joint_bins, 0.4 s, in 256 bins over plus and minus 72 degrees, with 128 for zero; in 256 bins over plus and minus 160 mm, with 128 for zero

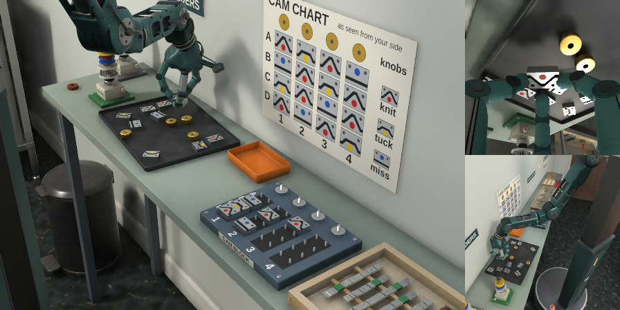R joints -71 24 63 -5 -53 -149, 205 469 57, -26 5 -97, -67 -73 14, 28, tips 0 -27 151, 24 14 152, -11 6 146. Torso joints 824. Base. Camera 462 -976 729, -7 86 -50, 100 7 -1

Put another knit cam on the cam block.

134 123 145 124 108 135 22 128 128 128 128 128 128 128 128 128 128 128 128 128
